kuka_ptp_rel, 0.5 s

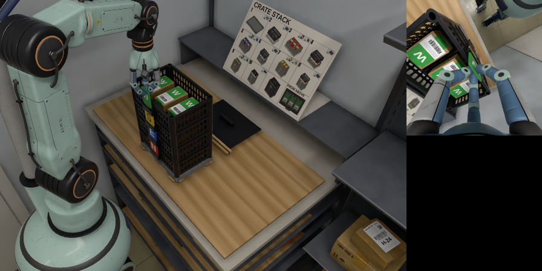R joints -22 -6 112 -1 74 -98, 313 127 362, -7 -1 -100, -51 86 2, 1, tips 0 -8 146, 10 5 147, -6 2 146. Torso joints 312. Base. Camera -105 -704 1091, 43 55 -71, 79 -61 0

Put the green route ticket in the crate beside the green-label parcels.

PTP_REL {A1 0.12, A2 0.64, A3 0.93, A4 -0.01, A5 -1.57, A6 -0.08}
GRIP(0.0)
